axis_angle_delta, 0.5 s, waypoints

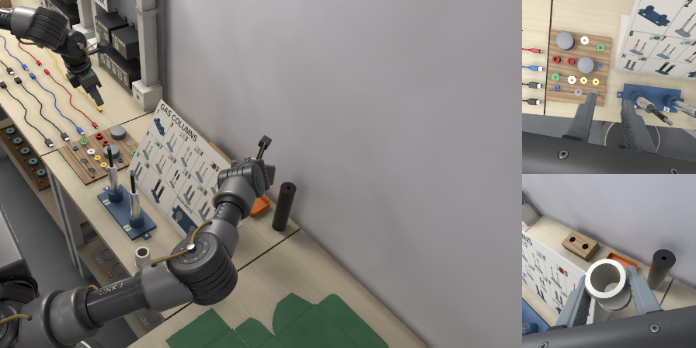R 727 -106 335, 51 58 -64, 75 -66 0, 43. L 485 370 331, 26 0 -97, 0 -100 0, 32. Camera 117 -787 1255, 48 51 -72, 80 -58 13

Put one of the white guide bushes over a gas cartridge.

right position: -9.1 7.9 1.3; rotation: -0.03 0.05 1.00 4.9; gripper: 3.3
left position: 0.0 0.0 0.0
